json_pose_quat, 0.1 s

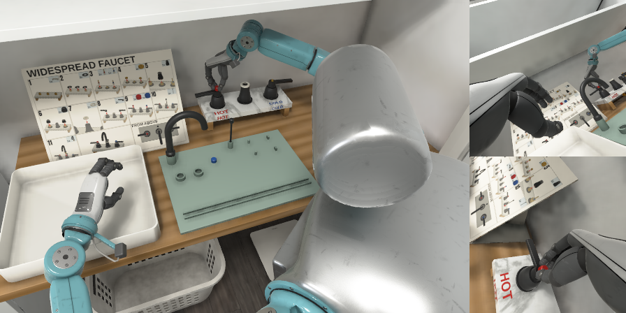R 662 -372 138, 2 1 -100, 100 7 2, 9, tips 16 34 125, 21 57 126, 4 59 125. L 588 109 148, 35 -78 -52, -37 39 -84, 40, tips 15 -19 124, 21 -75 125, 4 -74 125. Base. Camera 81 375 709, 40 -60 -69, -82 -57 2
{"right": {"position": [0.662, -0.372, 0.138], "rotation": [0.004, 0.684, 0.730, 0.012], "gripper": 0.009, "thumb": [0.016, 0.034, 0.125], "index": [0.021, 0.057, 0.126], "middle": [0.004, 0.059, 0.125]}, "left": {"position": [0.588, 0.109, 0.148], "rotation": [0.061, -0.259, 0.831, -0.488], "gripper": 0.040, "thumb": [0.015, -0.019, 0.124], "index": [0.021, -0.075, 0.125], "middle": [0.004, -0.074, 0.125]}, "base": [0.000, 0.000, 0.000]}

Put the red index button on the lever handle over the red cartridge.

{"right": {"rotation": [0.004, 0.683, 0.730, 0.011], "gripper": 0.000, "thumb": [0.017, 0.045, 0.122], "index": [0.021, 0.050, 0.124], "middle": [0.004, 0.055, 0.124]}, "left": {"thumb": [0.014, -0.019, 0.124], "middle": [0.004, -0.075, 0.125]}}
